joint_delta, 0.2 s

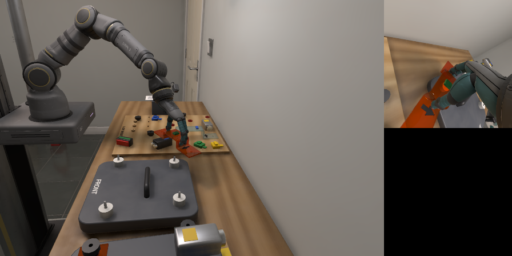R joints -10 41 -46 92 14 27 28, 530 -264 110, 0 1 -100, 51 -86 -1, 71, tips 13 -2 105, 17 81 105, 3 81 105. Torso joints 578. Base. Camera 478 -911 424, 14 90 -40, 99 -14 5

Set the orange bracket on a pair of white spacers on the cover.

R600641451305534634635485t501520501i500486501m500492500 B500500500
